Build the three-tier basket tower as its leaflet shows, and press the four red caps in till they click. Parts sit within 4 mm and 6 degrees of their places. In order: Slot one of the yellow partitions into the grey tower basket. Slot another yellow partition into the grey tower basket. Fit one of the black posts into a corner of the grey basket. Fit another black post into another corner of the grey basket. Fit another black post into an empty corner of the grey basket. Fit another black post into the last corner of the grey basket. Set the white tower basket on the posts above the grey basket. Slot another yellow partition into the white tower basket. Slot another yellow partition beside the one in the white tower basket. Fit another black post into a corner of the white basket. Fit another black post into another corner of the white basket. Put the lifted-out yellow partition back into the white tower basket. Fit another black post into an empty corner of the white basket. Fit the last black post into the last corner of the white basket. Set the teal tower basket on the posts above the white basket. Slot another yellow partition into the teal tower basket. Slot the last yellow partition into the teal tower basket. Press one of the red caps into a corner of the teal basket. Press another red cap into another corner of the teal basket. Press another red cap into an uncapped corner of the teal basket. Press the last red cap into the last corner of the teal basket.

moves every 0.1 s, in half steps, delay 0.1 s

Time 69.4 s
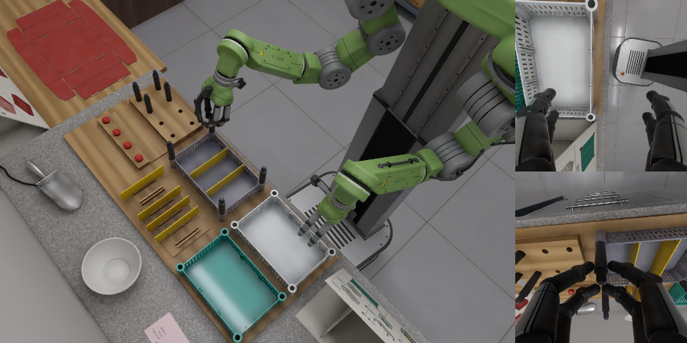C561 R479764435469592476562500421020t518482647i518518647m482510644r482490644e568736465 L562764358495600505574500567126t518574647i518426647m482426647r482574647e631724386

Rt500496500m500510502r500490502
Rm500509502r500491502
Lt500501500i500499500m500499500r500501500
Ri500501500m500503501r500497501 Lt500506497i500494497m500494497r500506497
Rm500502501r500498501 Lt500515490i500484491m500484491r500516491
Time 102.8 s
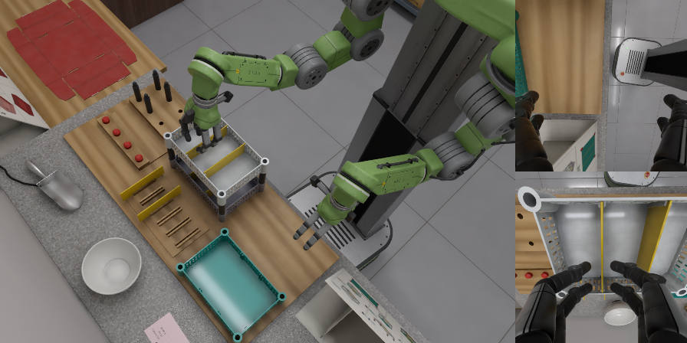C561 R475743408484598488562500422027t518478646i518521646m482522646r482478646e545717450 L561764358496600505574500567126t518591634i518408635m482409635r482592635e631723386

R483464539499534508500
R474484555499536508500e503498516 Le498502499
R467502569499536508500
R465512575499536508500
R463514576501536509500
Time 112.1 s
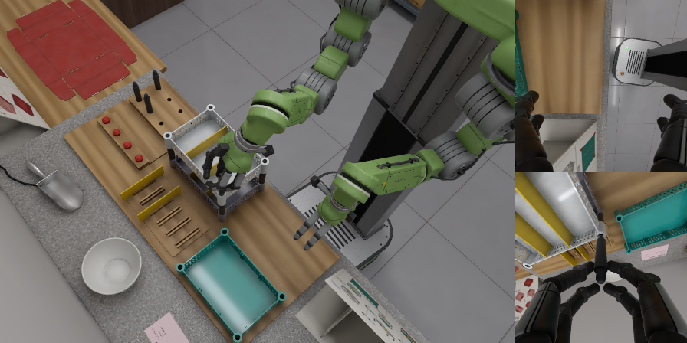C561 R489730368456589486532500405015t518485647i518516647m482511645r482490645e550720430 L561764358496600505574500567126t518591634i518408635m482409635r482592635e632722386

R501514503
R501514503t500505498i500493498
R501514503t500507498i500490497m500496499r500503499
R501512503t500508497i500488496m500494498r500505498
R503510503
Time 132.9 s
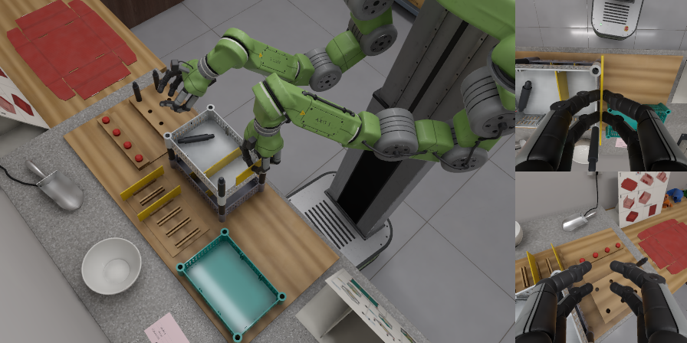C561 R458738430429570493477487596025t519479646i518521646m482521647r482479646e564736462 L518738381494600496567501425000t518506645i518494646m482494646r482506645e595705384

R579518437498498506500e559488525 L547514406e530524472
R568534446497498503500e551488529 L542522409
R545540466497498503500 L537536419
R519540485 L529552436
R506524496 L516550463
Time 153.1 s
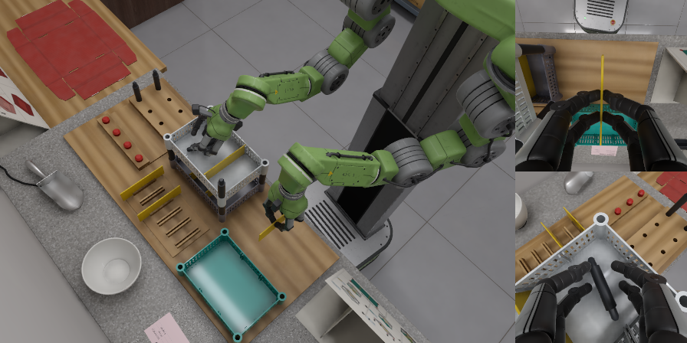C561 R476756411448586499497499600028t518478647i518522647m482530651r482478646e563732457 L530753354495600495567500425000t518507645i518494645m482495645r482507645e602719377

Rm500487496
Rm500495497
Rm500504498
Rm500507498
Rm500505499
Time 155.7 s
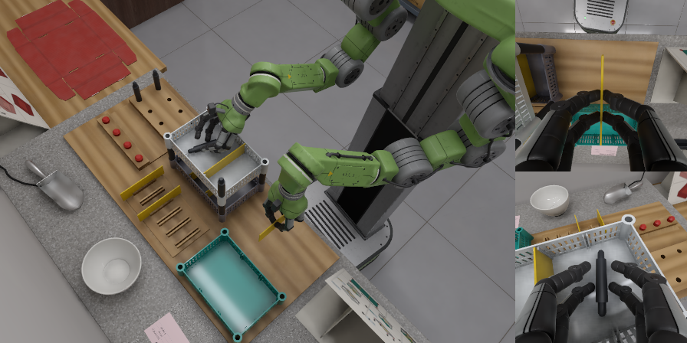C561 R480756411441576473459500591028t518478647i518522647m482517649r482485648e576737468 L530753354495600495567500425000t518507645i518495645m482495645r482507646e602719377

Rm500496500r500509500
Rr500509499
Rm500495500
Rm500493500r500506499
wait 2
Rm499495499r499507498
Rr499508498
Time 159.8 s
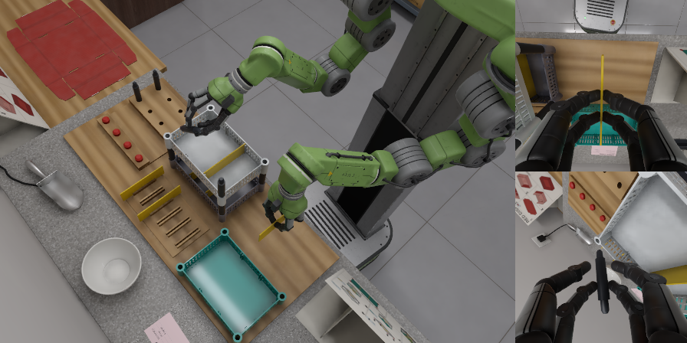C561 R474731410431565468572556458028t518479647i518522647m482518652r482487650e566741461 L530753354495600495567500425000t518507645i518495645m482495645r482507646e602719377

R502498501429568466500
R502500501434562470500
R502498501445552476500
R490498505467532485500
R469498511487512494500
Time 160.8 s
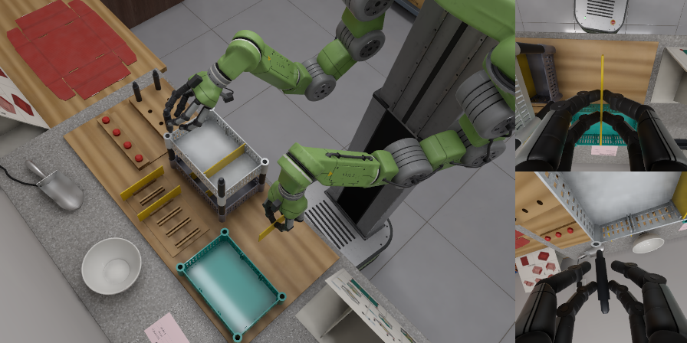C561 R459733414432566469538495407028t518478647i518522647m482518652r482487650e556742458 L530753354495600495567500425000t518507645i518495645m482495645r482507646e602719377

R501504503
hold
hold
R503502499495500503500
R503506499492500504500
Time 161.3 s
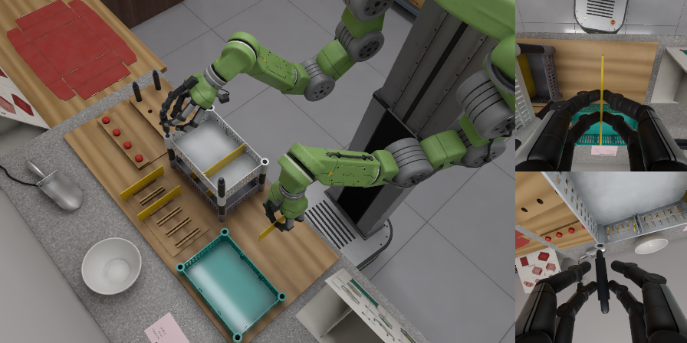C561 R459734415431565468538495407028t518479647i518522647m482518652r482487650e557742459 L530752354495600495567500425000t518507645i518495645m482495645r482507646e602719377

R502506501
R503504503
R504506501
R502506501
R502504501
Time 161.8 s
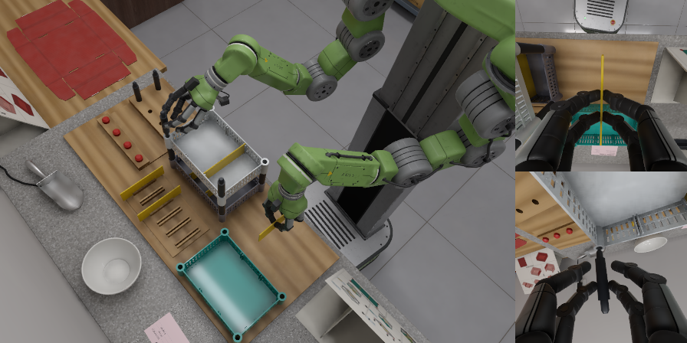C561 R459736414430563466538492408028t518479647i518522647m482518652r482487650e559744460 L530753354495600495567500425000t518507645i518495645m482495645r482507646e602719377

R502502501
R502502501
R502502501
hold
hold
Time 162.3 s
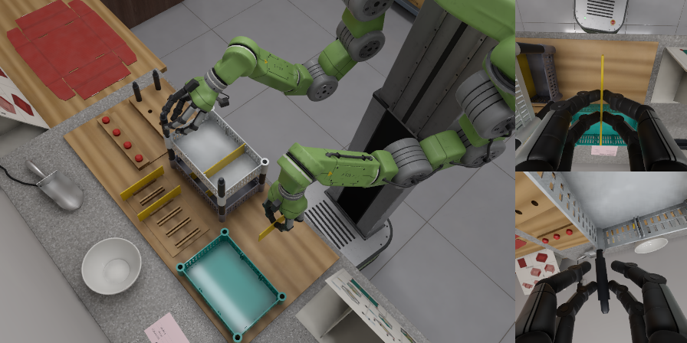C561 R459738415430563466538492408028t518479647i518522647m482518652r482487650e559744460 L530753354495600495567500425000t518507645i518495645m482495645r482507646e602719377

R504498499
hold
hold
hold
R502504501
R502510501
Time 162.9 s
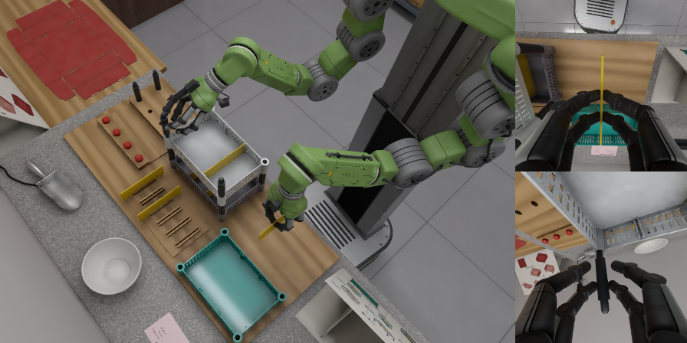C561 R459738414430563466538492408028t518479647i518522647m482518652r482487650e560744460 L530753354495600495567500425000t518507645i518495645m482495645r482507646e602719377

R502514501
R504514501
R504512501
R502510501
hold
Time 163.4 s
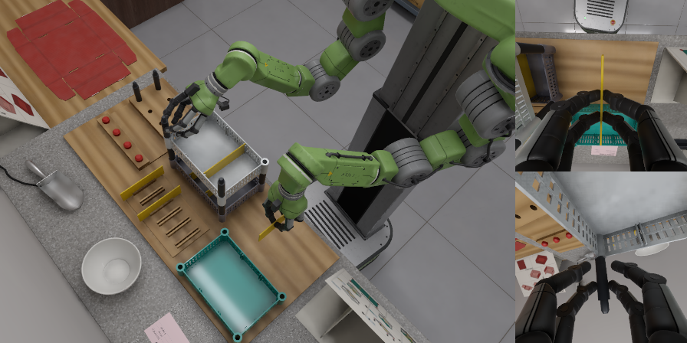C561 R459742414430563466538492408028t518479647i518522647m482518652r482487650e561745461 L530753354495600495567500425000t518507645i518495645m482495645r482507646e602719377

hold
Rm500494499r500505499
Rm500498500r500502500
Rm500501500r500499500
Rt500498500i500502500
Rt500497500i500503500m500502499r500498499
Rt500496500i500504500m500503499r500497499
Rt500494500i500506500m500504498r500494499
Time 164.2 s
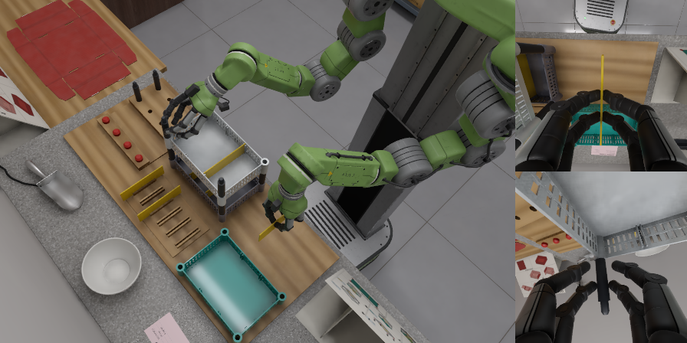C561 R459742414430563466538492408032t518476647i518524647m482520652r482485650e562745461 L530753354495600495567500425000t518507645i518495645m482495645r482507646e602719377

R504496501t500495500i500506500m500505497r500491498
Rt500498500i500502500m500506496r500490498
Rt500501500i500499500m500504497r500494498
Rt500503500i500497500m500502498
Rt500504500i500496500m500500499r500500499
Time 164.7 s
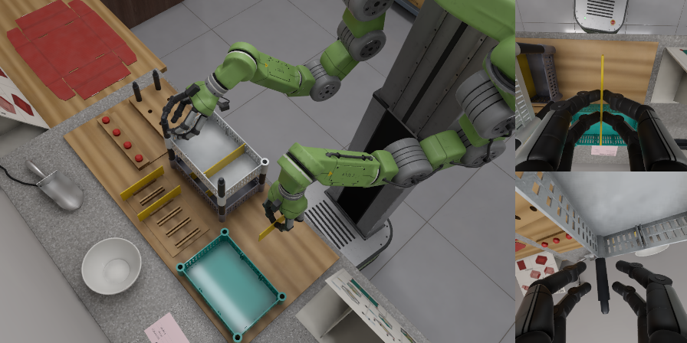C561 R459742415430563466538492408040t518472647i518529647m482526648r482475648e562745461 L530753354495600495567500425000t518507645i518495645m482495645r482507646e602719377

Rm500499499
hold
Ri500499500
R502494501
R502474501
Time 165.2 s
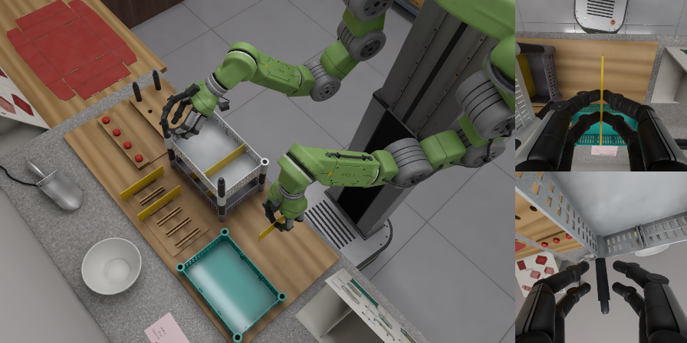C561 R459741414430564466538492408033t518476647i518525647m482525647r482475647e561745461 L530753354495600495567500425000t518507645i518495645m482495645r482507646e602719377

R502448501 L502494501
R501424504501506498500 L501474504
R496416511502512494500e450460478 L498454512e496486501
R485452541503514490500 L488446536
R474498574505516491500 L475448563
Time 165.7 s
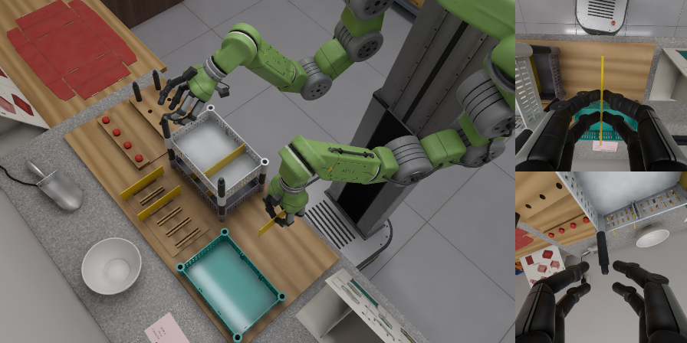C561 R457726419431566472531492405033t518476647i518525647m482525647r482475647e552738457 L528744358494600495567500425000t518507645i518495645m482495645r482507646e600714378

R469526591505516491500 L467464582500500500500
R466532592502514492500 L462480591
R467534590502516492500 L456488591
R467534588505516491500 L452490590
R468534586507516492500 L446490583
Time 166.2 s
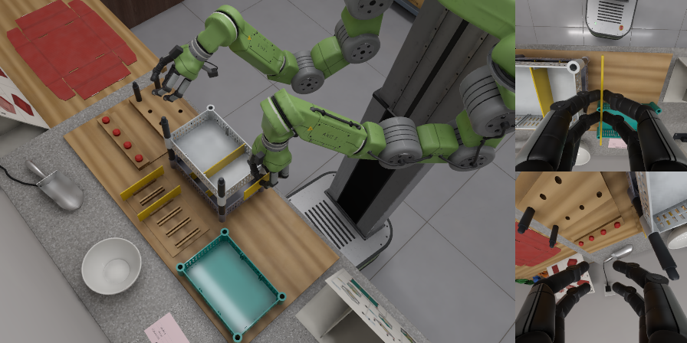C561 R447735444433573484516493402033t518476647i518525647m482525647r482475647e548738462 L517739382495600495567499426000t518507645i518495645m482495645r482507646e591706385

R468534586504514493500 L441490578
R468534586504514493500 L435488571503500503500
R468532586504516493500 L428488565
R470534587504516493500 L420488558
R470536587504516493500 L418490551
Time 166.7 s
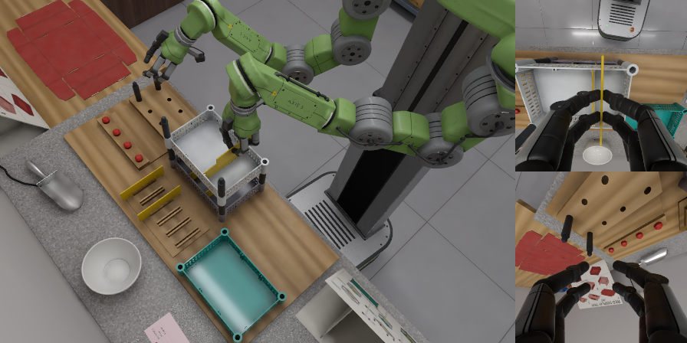C561 R438745468438578495503496400033t518476647i518525647m482525647r482475647e542737468 L497736401496600496567500426000t518507645i518495645m482495645r482507646e573698393

R473542575505516491500 L419498548
R478548560504514493500 L428508542e440460523
R491546535506512496500 L453518527e465474516
R501538509503508497500 L480526510
R505518497 L496518499
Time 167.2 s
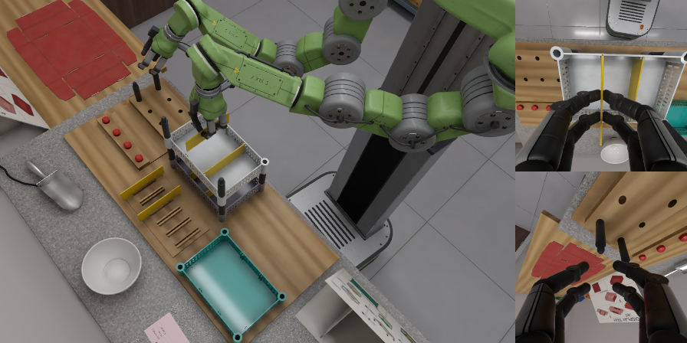C561 R432758482443582505491499400033t518476647i518525647m482525647r482475647e539738470 L481740411495600496567500426000t518507645i518495645m482495645r482507646e560690399

hold
R505498497 L505500497
hold
hold
hold
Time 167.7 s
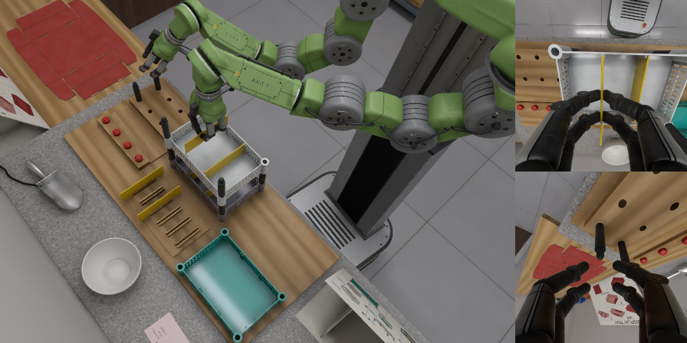C561 R433759482443582505491500400033t518476647i518525647m482525647r482475647e539738470 L481741411494600496567501425000t518507645i518495645m482495645r482507646e560691399

L503500499500502500500
L504502499
L504504499
L504508499498500499500
L504508499
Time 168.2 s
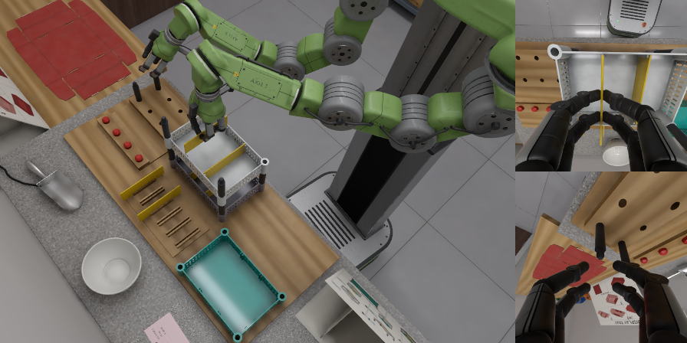C561 R433758481443582505491500400033t518476647i518525647m482525647r482475647e539738470 L481742411495600496566500425000t518507645i518495645m482495645r482507646e560692399

L504508499
hold
L504500499
hold
hold
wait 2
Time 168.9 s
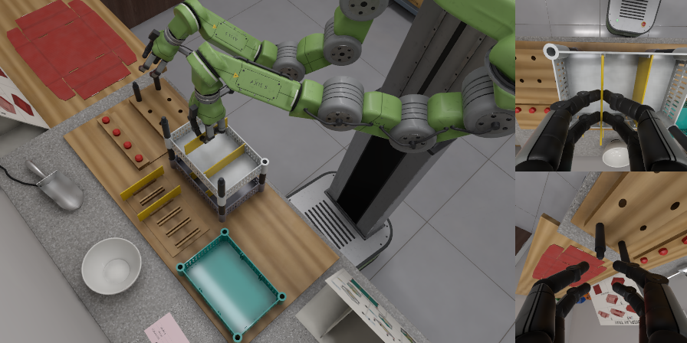C561 R433758482443582505491500400033t518476647i518525647m482525647r482475647e539738470 L481744411495600495566500425000t518507645i518495645m482495645r482507646e560693399

L506498500
hold
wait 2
L504506499
L504516499
L504524499
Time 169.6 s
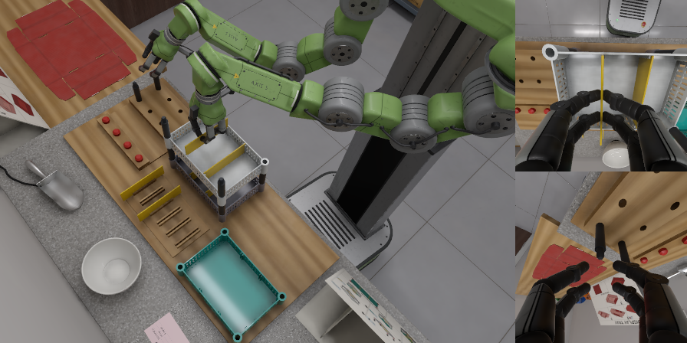C561 R433758482443582505491500400033t518476647i518525647m482525647r482475647e539738470 L481745411495600495566500425000t518507645i518495645m482495645r482507646e560694399

L504526499
L504526499
L504524499
L504518499
L505512497
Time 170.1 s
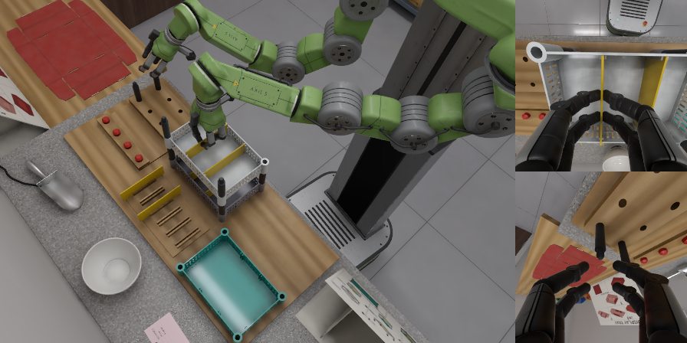C561 R432759482443582505491500400033t518476647i518525647m482525647r482475647e539738470 L481752411495600495566500425000t518507645i518495645m482495645r482507646e560697399

L504506499
hold
hold
L504496499t500481489i500532479m500531478r500471484
Lt500493497i500512494m500512494r500489496
Lt500501500i500499500m500499500r500499500
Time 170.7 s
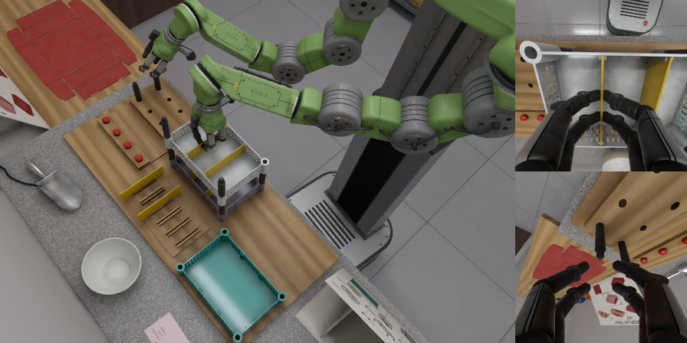C561 R432759482443582505491500400033t518476647i518525647m482525647r482475647e539738470 L481753411495600495566500425000t518507645i518495645m482495645r482507646e561698399

Lt500501500m500499500r500501500
Lt500501499i500499499m500499499r500501499
Lt500502499i500499499m500499499r500502499
Lt500504500i500495500m500495500r500505500
Lt500505501i500493501m500493501r500506501
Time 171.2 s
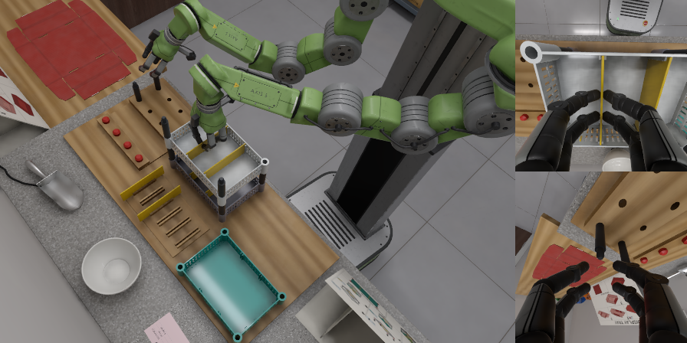C561 R432759482443582505491500400033t518476647i518525647m482525647r482475647e539738470 L481753411495600495566500425003t518510645i518491645m482491645r482510646e561698399

Rt500502500i500498500m500499500r500502500 Li500495501m500495501
R502510501t500503499i500494499m500495499r500506499
R501524503t500501500i500499500m500499500r500502500 Lm500499500r500501500
R501530503t500504499i500494498m500495498r500506498 Li500499500
R502530501t500500501i500501500m500500501r500499500
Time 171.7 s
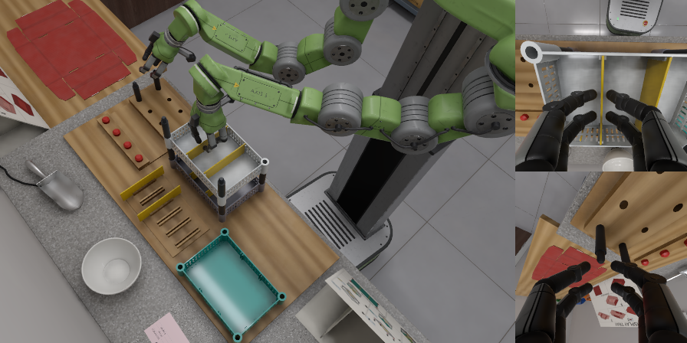C561 R432762482443582505491500400028t518478646i518522646m482522646r482479646e540740470 L481753411495600495566500425013t518515646i518486646m482486646r482515647e561698399

R503530499m500500501
R503526499i500502501
R504516499
hold
hold
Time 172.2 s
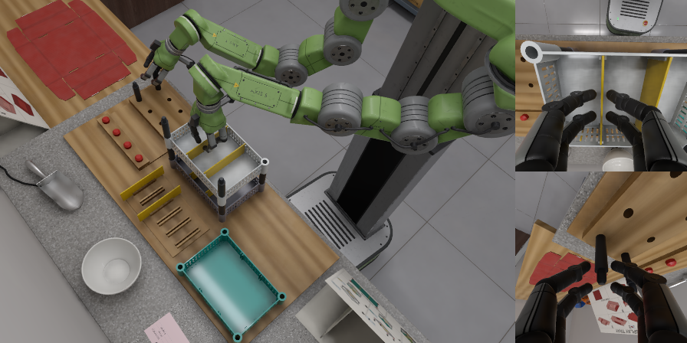C561 R432769482443582505491500400028t518478647i518522647m482522647r482478646e541741470 L481753411495600495566500425013t518515646i518485646m482485646r482515647e561698399

hold
hold
Rt500503500i500498500m500498500r500501500 L503470499500498500500
Rt500506500i500495500m500494500r500504500 L505442497502494501500
Rt500506500 L515428492502482501500
Rt500506500i500495500m500494500r500504500 L528430484502470501500
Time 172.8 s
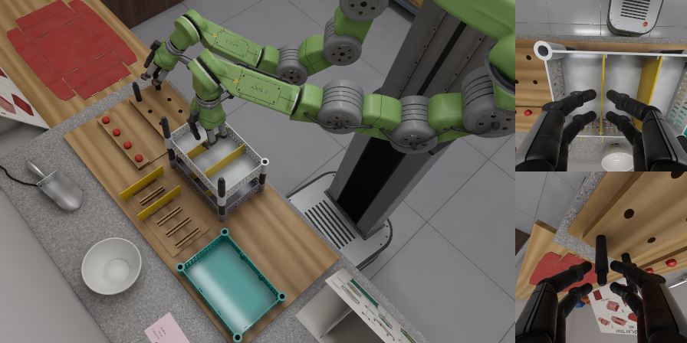C561 R432769482443582505491500400019t518483647i518519647m482518647r482481646e541741470 L482743410495600496571501429014t518515646i518485646m482485646r482515647e561693398

Ri500495500m500496500r500504500 L545446472504464501500
Rr500504501 L561472461504464499500
Rt500505498i500494498m500494498r500504499 L574496453504464499500e559524473
R503492499t500513494i500484493m500484493r500514494 L582510447504462501500e571536470
R503470499t500516493i500479491m500481491r500517492e497496501 L586518444504462501500e577536470
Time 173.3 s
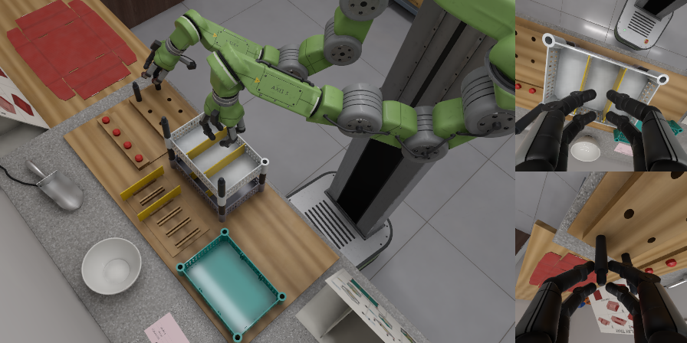C561 R432769482443582505491500400014t518486647i518516647m482511646r482486646e541741470 L496736401493600498589505454014t518515646i518485646m482485646r482515647e576696392

R504442499502498501500t500512495i500484493m500490495r500510495e491494501 L586520444504464499500e576530472
R508416494500492500500t500509496i500487494m500497498r500503498 L587522444504464499500e576538474
R515400486500488500500t500508497i500489495m500499499r500501499 L587520446504462499500e573546477
R528400471500484500500t500507497i500490496m500499500r500501500 L587522444504462499500e572548479
R543410457501482498500i500489496 L587522444504464499500e571546483
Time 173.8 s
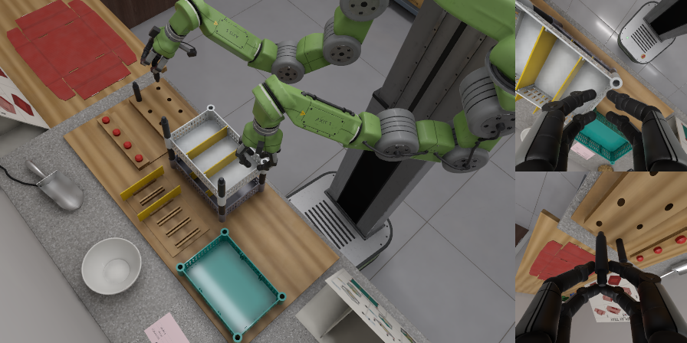C561 R434750480442581502497500400013t518487646i518516646m482505643r482492643e537737471 L518741386491600500599509487014t518515646i518485646m482485646r482515647e598708385

R558426443501482498500t500508497i500487496m500497499r500503499e516474488 L588522442504464499500e569546487
R566444431498482499500e531482483 L588522442504462501500e571544489
R573460425498484499500i500488496e538494481 L587522444504462501500e571540494
R577470424501484498500i500489496m500498499r500502499e540502479 L587524446504464499500e570532499
R575474423501484498500t500507497i500490496m500499500r500501500e542500480 L585524446504464499500
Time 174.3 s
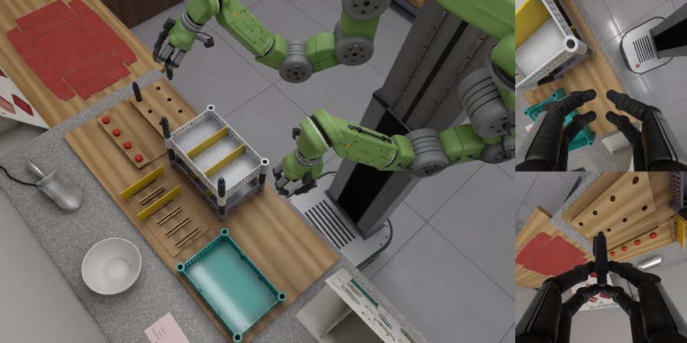C561 R451734462442581493513500401013t518487646i518516646m482505643r482492643e546734466 L541747371488599501597512522014t518515646i518485646m482485646r482515647e619720383

R576476422499484497500m500499500e543498483 L582526449504462499500
R576476422499486497500t500506498i500491497m500501500r500500499e543496484 L571532456506462496500
R575476423498486499500r500500499 L558538464506464494500
R576476422500484500500 L542546474505466491500
R576478422501484498500t500507497i500490496m500499499r500501500 L527548481506470489500
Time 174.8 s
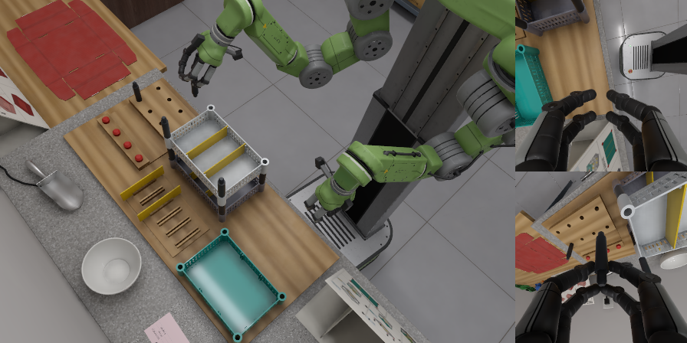C561 R471727441444581485526500404014t518486647i518516646m482506643r482491643e558733462 L559756359489599502584508554014t518515646i518485646m482485646r482515647e631724386

R578476422499484497500t500508497i500489496m500498499r500502500 L516540490505476491500
R577476424499484497500i500488496m500497499r500503500 L507528498504484493500
R575476423499484497500t500509496i500488495m500497499r500503499 L503514499
R578476422498484499500 L502504501500498500500
R577476424500484500500t500508497i500489496m500498499r500502499
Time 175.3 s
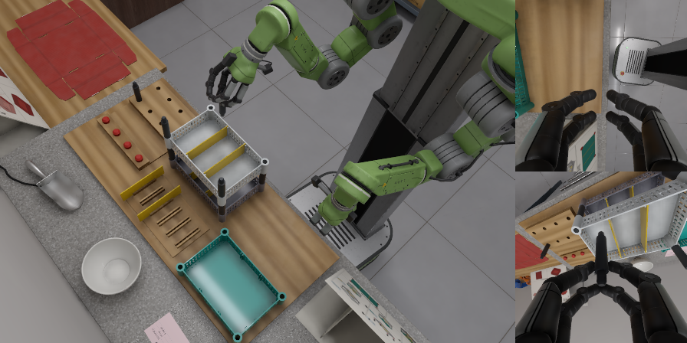C561 R494720418447582476541500409013t518487646i518516646m482505643r482492643e565729460 L562764357495600505575500566014t518515646i518485646m482485646r482515647e631725386

R577476424501484498500
R578482422499484497500 L502498501
R575492423498484499500
R566518433498482499500
R556544444498480499500e517520514 Le500502500
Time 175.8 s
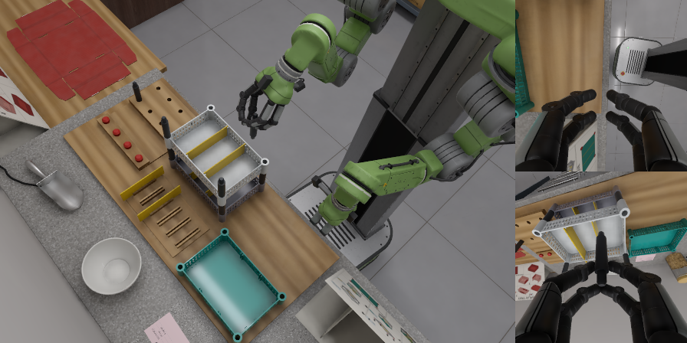C561 R512717399451582470552500415013t518487647i518516646m482505643r482492643e569727458 L562764357495600505575500566014t518515646i518485646m482485646r482515647e631725386

R534552467498484499500
R514544490498490499500i500490497m500499500r500501500
R504526501
R501510503501498498500t500507498
Rt500506498r500500499
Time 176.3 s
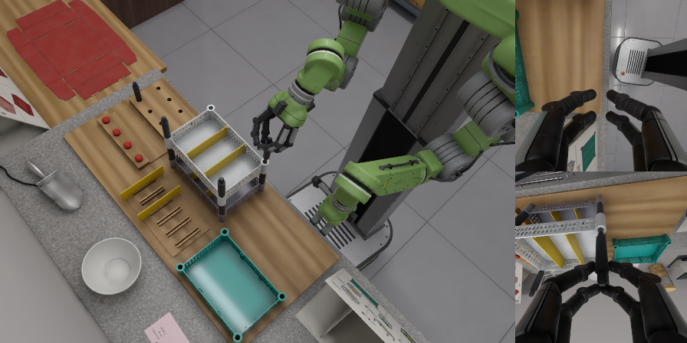C561 R518727393454582465561500420013t518487647i518516647m482506643r482492644e571732461 L562764357495600505575500566014t518515646i518485646m482485646r482515647e631725386

R502498501i500491497m500499500r500499500
Rt500505498i500492497m500501500r500498500
Rt500504498i500493498m500502501r500498501
Rr500498501
R501500503t500505498r500499501 L499500502
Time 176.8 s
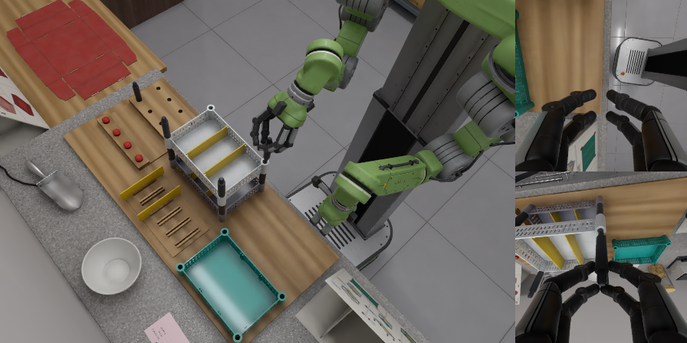C561 R518727392455582465561500421014t518486647i518516647m482507644r482489644e571731461 L562764357495600505575500566014t518515646i518485646m482485646r482515647e631725386

Rt500507497i500491496m500498499r500502499 L499500504
Ri500489496m500497498r500503498
Rt500508497m500496498r500504498
Rt500509497i500487496m500496499r500504499
Rt500510497i500486495m500495499r500505499
R501500503499500502500
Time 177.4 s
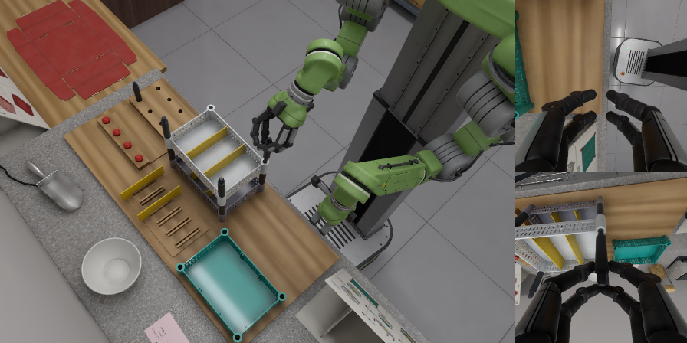C561 R518727393455582465561500421013t518487647i518516646m482505643r482492643e571731461 L562764358495600505575500566014t518515646i518485646m482485646r482515647e631725386

R501500503499500504500t500509497i500487495m500497499r500503499
R502502501499500504500t500506498i500490497m500501500r500499500
R502506501t500505498i500493498m500503501r500498501
R502508501t500504498i500494498m500504501r500497501
R502508501t500503498i500495498m500504501r500496501
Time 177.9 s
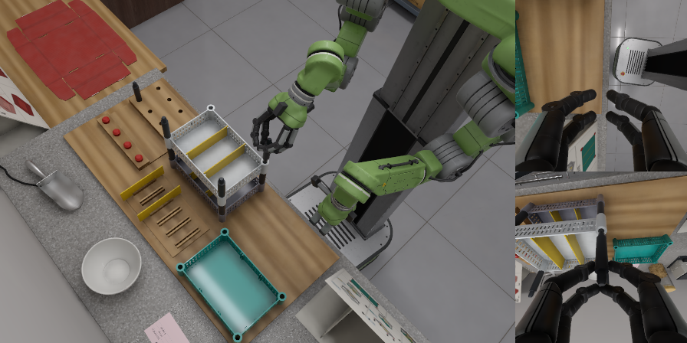C561 R518728393453581465561501421014t518487647i518516647m482506644r482490644e572733462 L562764358495600505575500566014t518515646i518485646m482485646r482515647e631725386

R502512501t500503499i500496499m500504501r500496501
R501514503m500502501r500498501
R501514503t500507498i500491497m500496499r500504499
R502514501t500508497i500488496m500494498r500506498
R502514501i500489496
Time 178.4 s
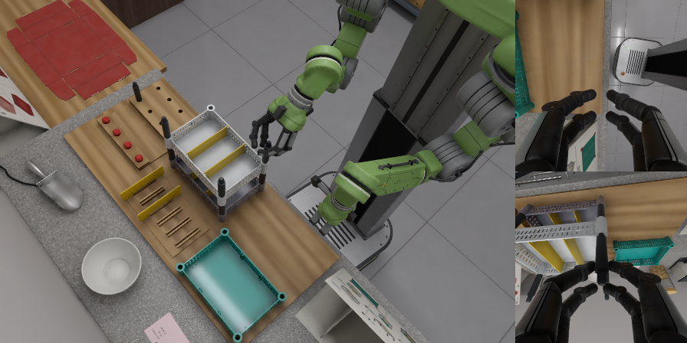C561 R518732392453581465561501421013t518487647i518516647m482507644r482490644e572735463 L562764358495600505575500566014t518515646i518485646m482485646r482515647e631725386

R501510503t500506498i500491497m500499500r500501500
R501508503t500504499i500493498m500502501r500498501
Ri500494498m500503501r500496501
Rt500503499i500495498m500504501r500496501
Ri500496499
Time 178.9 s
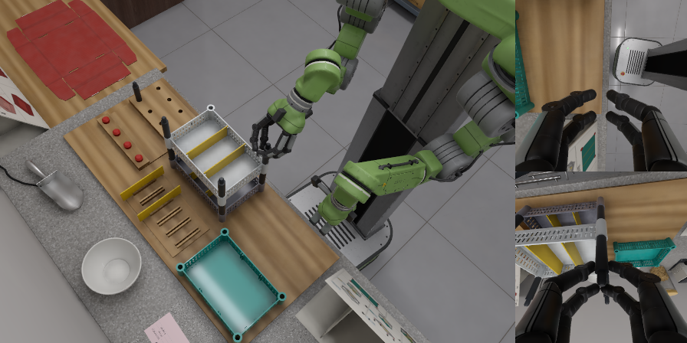C561 R518734393453581465561501421014t518486647i518516647m482507645r482489645e573736464 L562764358495600505575500566014t518515646i518485646m482485646r482515647e631725386

Rt500503499m500503501r500498501
Rt500501499i500498499m500501500r500499500
R502500501t501500500i500499500m500498500r500501500
Rt500499500i500501500m500499499r500500499
Rt500498500i500502500m500501500r500499500
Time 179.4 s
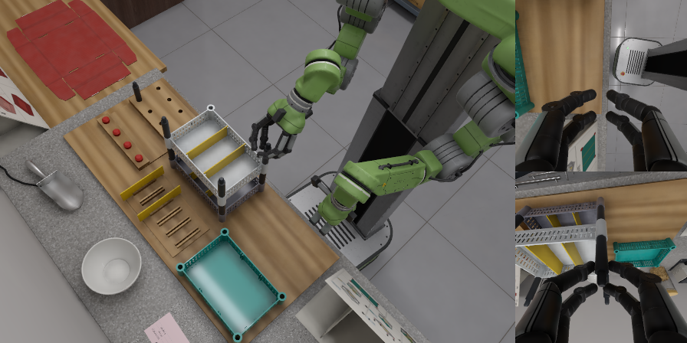C561 R518734392453581465561501421016t519485647i518517647m482509645r482487645e573736464 L562764358495600505575500566014t518515646i518485646m482485646r482515647e631725386

Rt500498500i500502500m500503500r500498500
R501498503t500497500i500503500m500503500r500497500
Rt500493500i500506500m500509501r500492501
Ri500504500m500509501r500493501
Rt500497499i500501499m500508501
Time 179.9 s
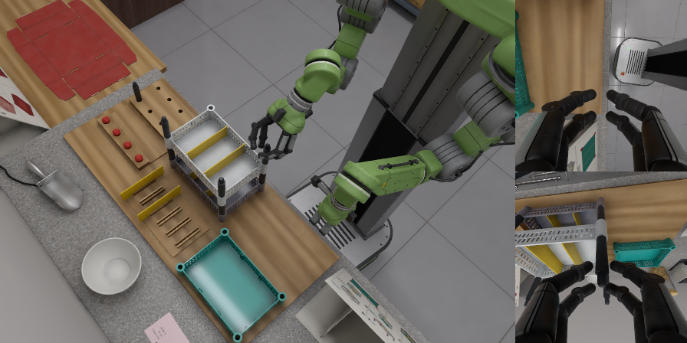C561 R518734393453581465561501421028t518478647i518523647m482517646r482481646e573736464 L562764358495600505575500566014t518515646i518485646m482485646r482515647e631725386

Ri500499500m500505501
R502498501
R502490501
R502466501
R502440501
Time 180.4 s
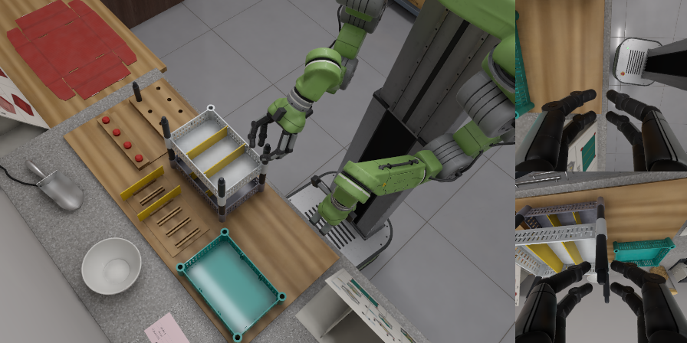C561 R518729393453581465561501421028t518478646i518522647m482522647r482479646e572735463 L562764358495600505575500566014t518515646i518485646m482485646r482515647e631725386

R502416501500506500500
R494408506500512500500
R471436524500516500500
R445476545500518500500
R427510558500518500500
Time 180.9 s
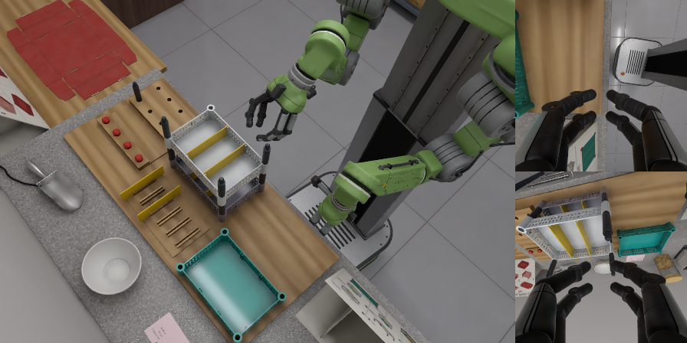C561 R509714399449581471550500414027t518478646i518522647m482522647r482479646e568723457 L562764358495600505575500566014t518515646i518485646m482485646r482515647e631725386

R421528563500516500500
R418536564499516502500
R418538564499516502500e483530507
R420536565500516500500e483522507
R422538565502518501500
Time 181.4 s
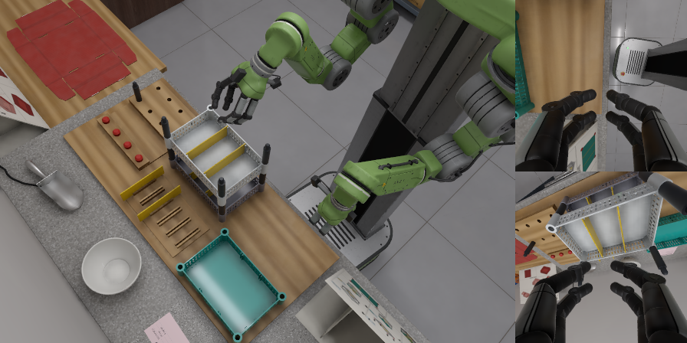C561 R488723415447582477538500408027t518478646i518522647m482522647r482479646e563730459 L562764358495600505575500566014t518515646i518485646m482485646r482515647e631725386

R423536563501516503500
R421536563499516502500
R419536562500518500500
R421536563502516501500
R421536563501516503500
